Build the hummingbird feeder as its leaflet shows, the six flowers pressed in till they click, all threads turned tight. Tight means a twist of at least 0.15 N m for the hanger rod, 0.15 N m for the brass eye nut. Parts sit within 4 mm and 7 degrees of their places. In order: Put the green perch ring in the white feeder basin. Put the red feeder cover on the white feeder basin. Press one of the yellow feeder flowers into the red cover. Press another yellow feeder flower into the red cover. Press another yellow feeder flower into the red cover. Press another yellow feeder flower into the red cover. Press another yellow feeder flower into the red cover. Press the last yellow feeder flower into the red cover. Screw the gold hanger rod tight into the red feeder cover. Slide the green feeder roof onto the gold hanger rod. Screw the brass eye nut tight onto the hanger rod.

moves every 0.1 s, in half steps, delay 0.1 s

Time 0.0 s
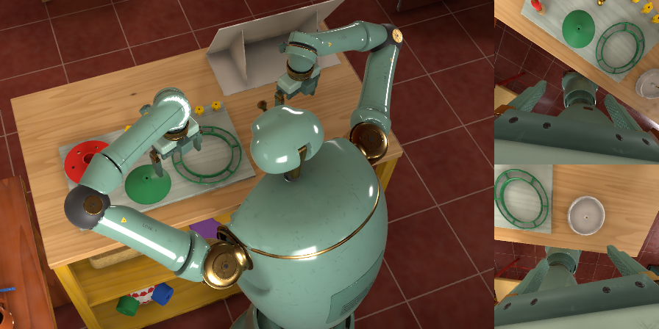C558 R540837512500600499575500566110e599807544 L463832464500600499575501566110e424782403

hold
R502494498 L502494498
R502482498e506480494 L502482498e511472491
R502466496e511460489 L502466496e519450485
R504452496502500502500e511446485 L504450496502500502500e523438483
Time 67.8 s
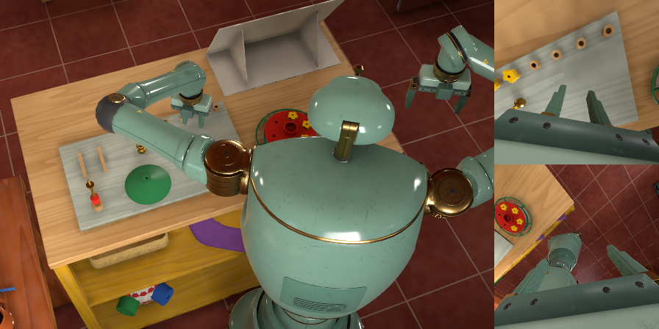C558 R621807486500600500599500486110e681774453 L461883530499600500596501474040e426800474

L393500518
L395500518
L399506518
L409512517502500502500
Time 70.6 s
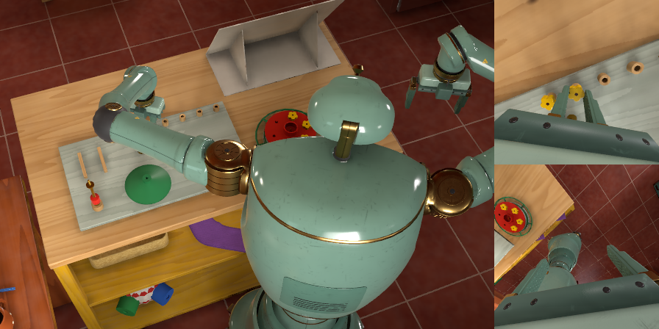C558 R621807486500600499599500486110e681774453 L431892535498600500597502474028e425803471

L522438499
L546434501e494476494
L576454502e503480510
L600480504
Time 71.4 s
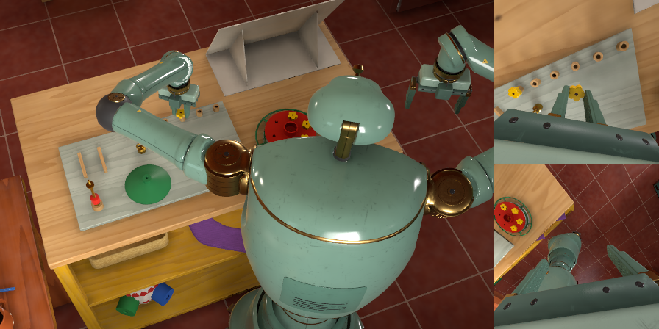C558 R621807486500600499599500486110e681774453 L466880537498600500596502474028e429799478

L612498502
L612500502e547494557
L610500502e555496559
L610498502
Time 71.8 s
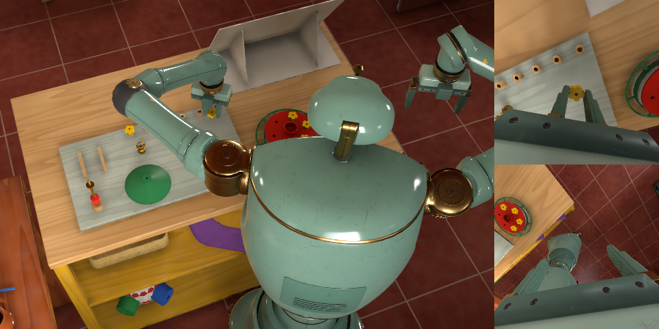C558 R621807486500600499599500486110e681774453 L486880538498600500596502474028e439799490

L610498502
L610500502498502498500
L612500502
L610500502
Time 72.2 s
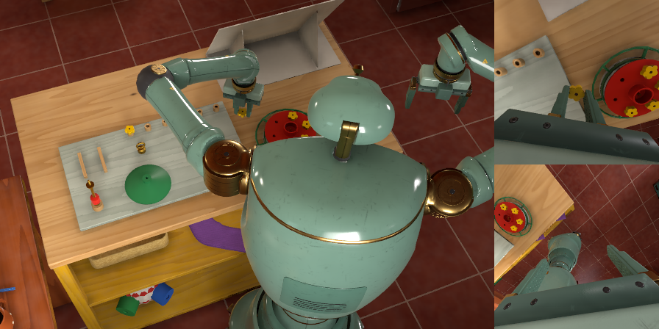C558 R621807486500600499599499486110e681774453 L512881539498600500596502473028e454800502

L606502502
L596510503
L566522502
L534530500
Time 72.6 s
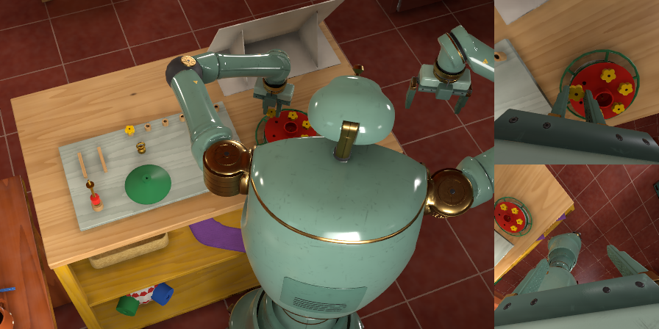C558 R621807486500600499599500486110e681774453 L529884540498600500596502473028e469802509

L510522499
L502508500
hold
hold
L498506498
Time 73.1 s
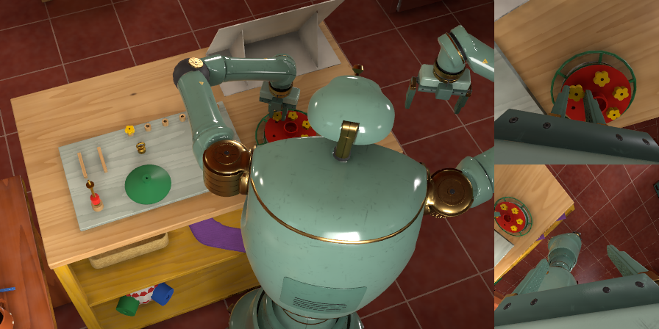C558 R621807486500600499599500486110e681774453 L530886540498600500596502473028e471804509

L498514496
L498518496
L500516498
L500510500
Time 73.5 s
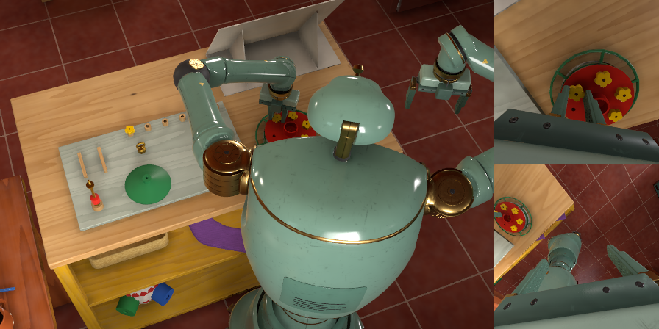C558 R621807486500600499599500486110e681774453 L530889539498600500596502473028e471806509

hold
hold
hold
L500508498
L500516498
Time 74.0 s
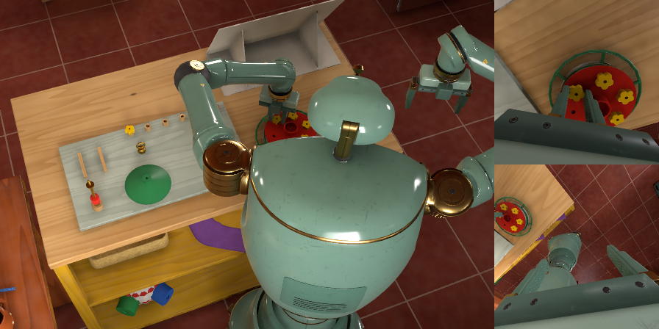C558 R621807486500600499599500486110e681774453 L530890539498600500596502473028e472807509

L500520500
L498522500
hold
hold
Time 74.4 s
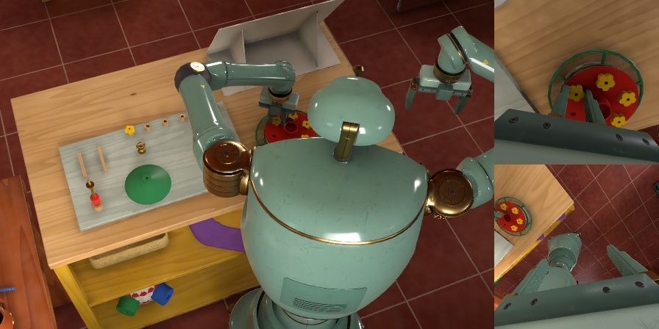C558 R621807486500600500599500486110e681774453 L530891539498600501596502473028e472808509

hold
hold
L498510498
L498502498498500500510
L500502498498500500509
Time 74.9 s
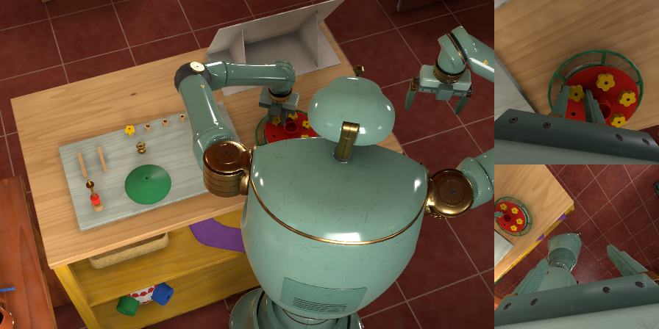C558 R621807486500600499599500486110e681774453 L530891539498600501596502473028e471808509

hold
L500500498
hold
L500500500
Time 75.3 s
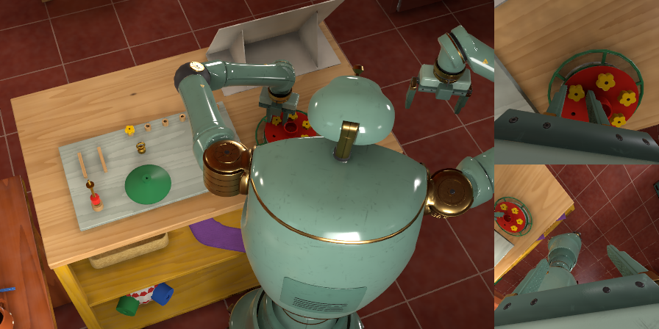C558 R621807486500600499599500486110e681774453 L530891539498600500596502473037e471808509

hold
hold
L500478500
L494460500
L464458498e466466492
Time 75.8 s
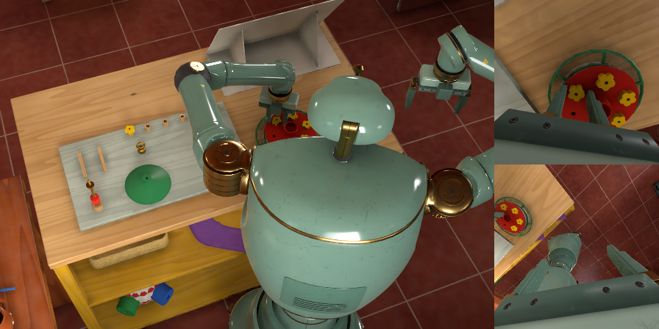C558 R621807486500600499599500486110e681774453 L530887539498600500596502473037e470805509

L430470492
L406482493
L394494492500500500503
L390500492
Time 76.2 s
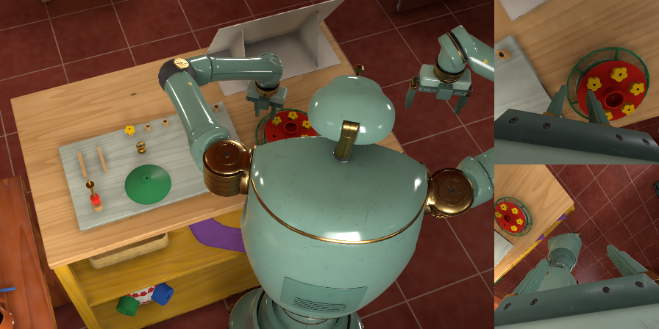C558 R621807486500600499599500486110e681773453 L515883538499600500596501473037e455801502

L390500492500500502500
L390500492
L390500492
L390500492
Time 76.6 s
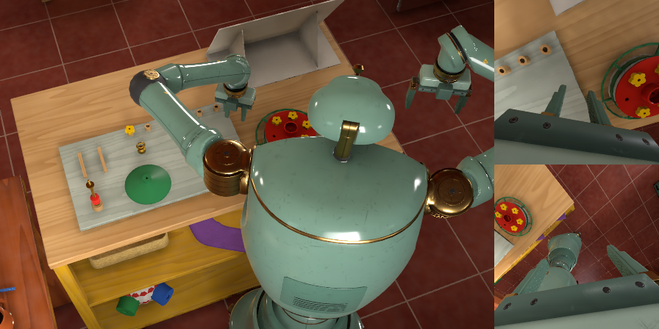C558 R621807486500600499599500486110e681773453 L492883536499600500596502473040e440801491

L390500494
L390500494
L390500492
L390500492502500502500
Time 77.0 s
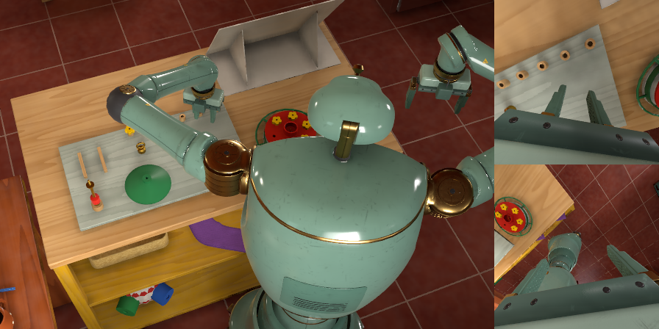C558 R621807486500600499599500486110e681773453 L469883535499600500596501473040e430801479

L390498492
L390498494
L390500494500500502503
L390500492
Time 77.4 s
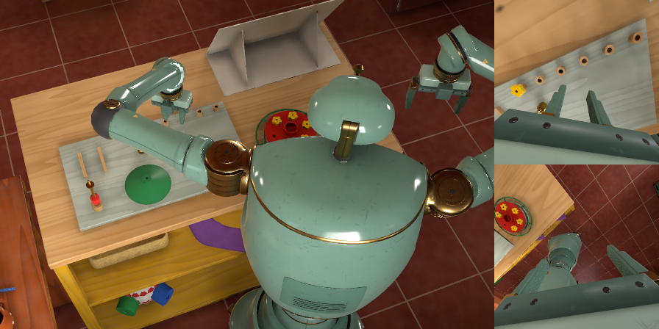C558 R621807486500600499599500486110e681773453 L446883533499600500596501473041e424800469

L392500492
L394504492
L404512493
L434522496
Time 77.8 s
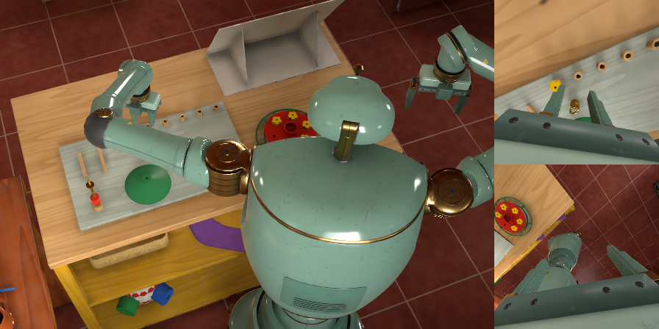C558 R621807486500600500599500486110e681773453 L424884531499600500596501473043e422800464

L464530498
L488520499
hold
L500500500
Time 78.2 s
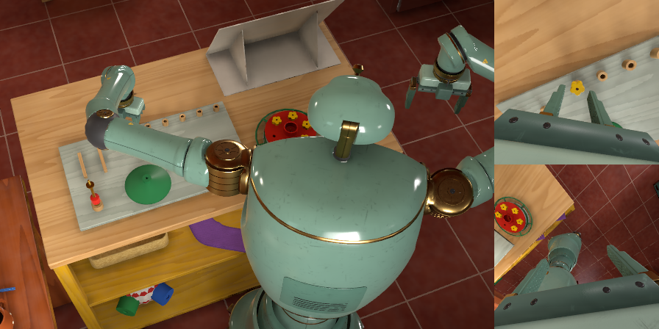C558 R621807486500600499599500486110e681773453 L417889531499600500596501473043e422802465

hold
hold
L502508498e502496506
L504518496500498500500
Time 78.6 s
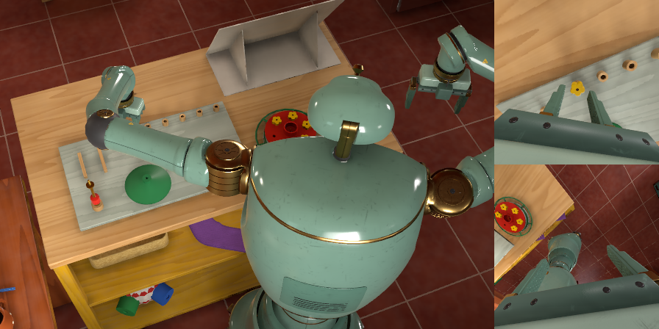C558 R621807486500600499599500486110e681773453 L417889530498600500596502473043e422802466

L502522498
L500522498
L502512500
L502504500
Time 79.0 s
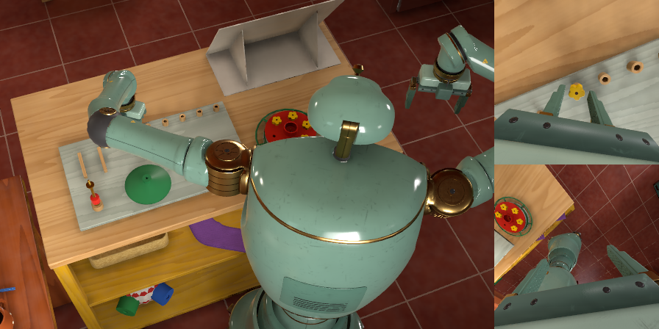C558 R621807486500600499599500486110e681773453 L418894530498600500596502474043e423803467

hold
L500500498500500500460
L500498498500500500460
L500498500500500500472
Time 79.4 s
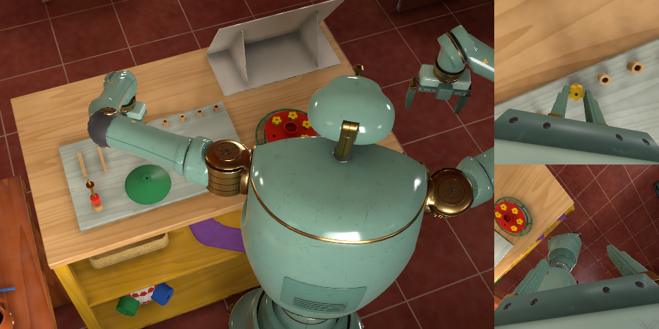C558 R621807486500600499599500486110e681773453 L418894530498600500596502474028e423803467

L500498500
hold
hold
L500480498
L504458498
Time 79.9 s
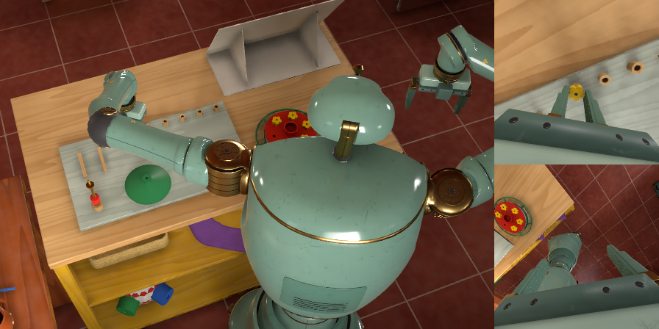C558 R621807486500600499599500486110e681773453 L418891530498600500596502474028e423802467

L522438499
L544432497
L576452496
L601480494
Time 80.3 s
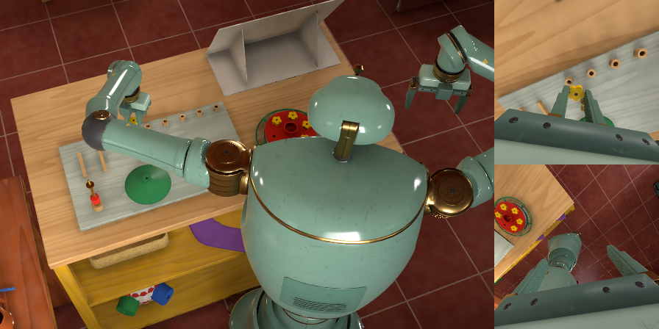C558 R621807486500600499599500486110e681773453 L426881530498600501596502474028e421799462

L613496494
L613500494
L613500494e516498537
L613500492e518496539
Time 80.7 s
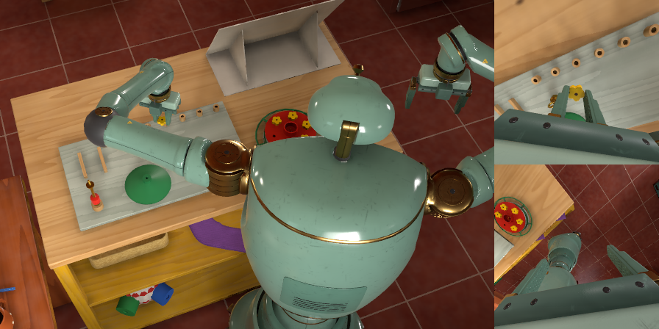C558 R621807486500600499599500486110e681773453 L449880529497600500596503474028e423799467

L611498492e522498543
L611500492e529502552
L611498494498502498500
L613500492
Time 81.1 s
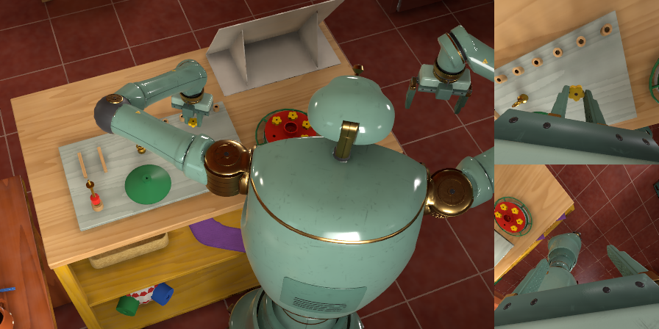C558 R621807486500600499599500486110e681774453 L472880528497600500596503473028e429799478

L613500492
L611498492
L609498494500500498500
L609498494
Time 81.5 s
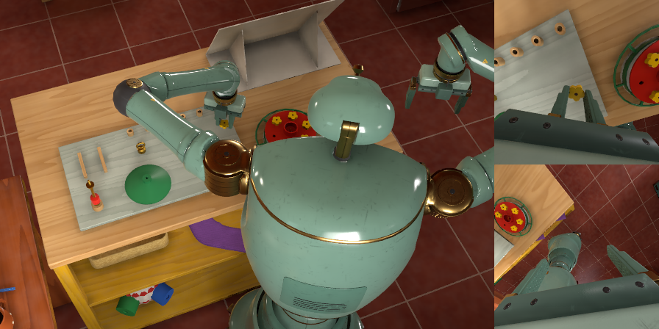C558 R621807486500600499599500486110e681774453 L495880527497600500596503473028e440800491

L611500494e575498562
L611500492
L605504494
L595510493
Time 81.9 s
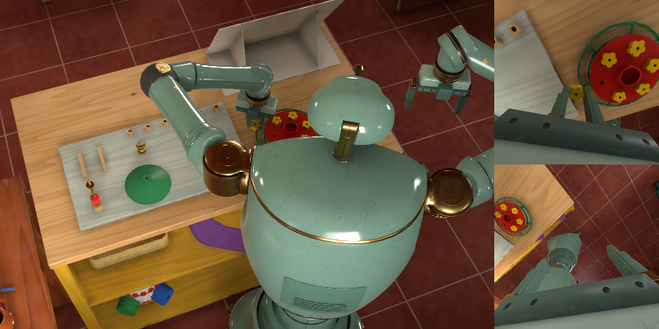C558 R621807486500600499599500486110e681774453 L518881526497600501596503473028e456800503

L566520496
L536528498
L512522499
hold
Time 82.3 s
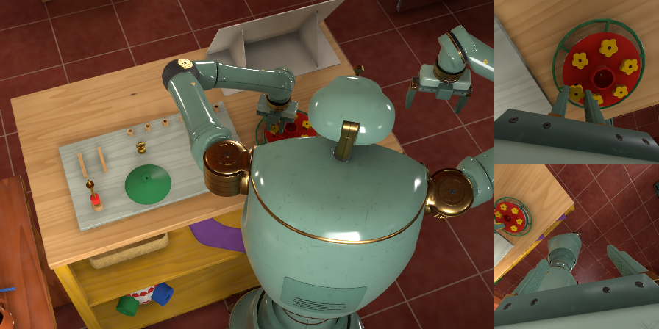C558 R621807486500600499599500486110e681774453 L528886526498600501596503473028e465804507

hold
L498498498498500500500
hold
hold
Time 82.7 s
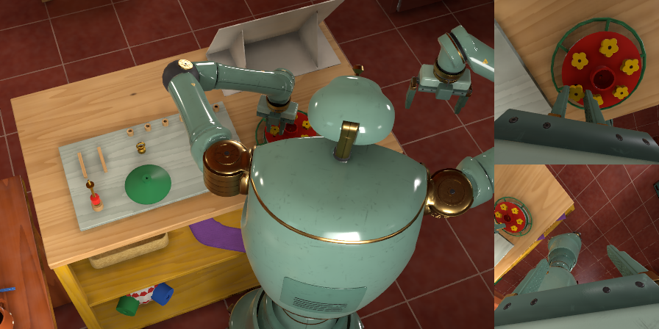C558 R621807486500600499599500486110e681774453 L528886526498600500596502473028e464804507

L500508500
L500516500
L500520498
L500518498
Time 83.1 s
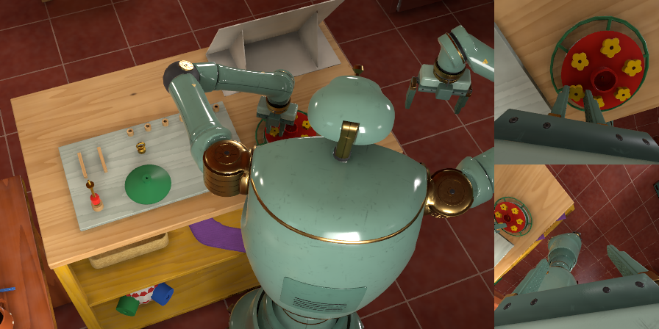C558 R621807486500600499599500486110e681774453 L528889526498600500596502473028e465805507

L500512500
hold
hold
hold
L498508498
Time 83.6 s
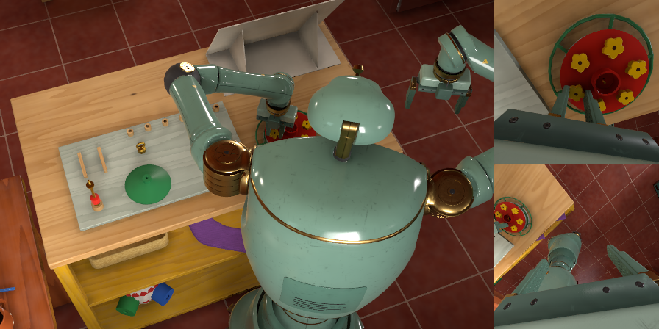C558 R621807486500600499599500486110e681774453 L528890526498600500596502473028e465806507

L498516498
L500518498
L500520498
L500520498
